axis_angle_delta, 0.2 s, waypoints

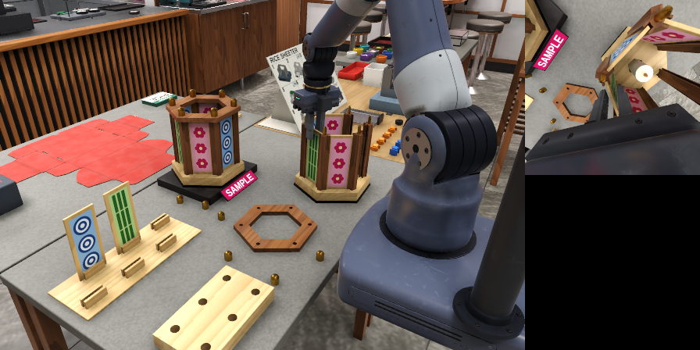R 413 -258 179, 1 0 -100, -47 -88 0, 18. Base. Camera -20 666 628, 47 -73 -49, -84 -54 -1

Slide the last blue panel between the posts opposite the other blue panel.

position: 0.0 0.0 0.0; rotation: -0.32 -0.89 0.34 0.1
base: 0.0 0.0 0.0
